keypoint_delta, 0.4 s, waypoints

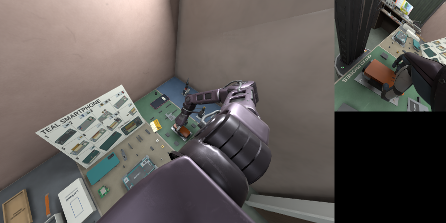R 96 668 307, 10 99 -13, -72 -2 -69, 32, tips 12 9 92, 13 70 92, 6 37 62, -8 34 55, -18 33 50. Base. Camera 709, 0 84 55, 100 0 0

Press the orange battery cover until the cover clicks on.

R526476515463506512463499512t500500500i500500500m500500500r500500499l500500500 B500500500
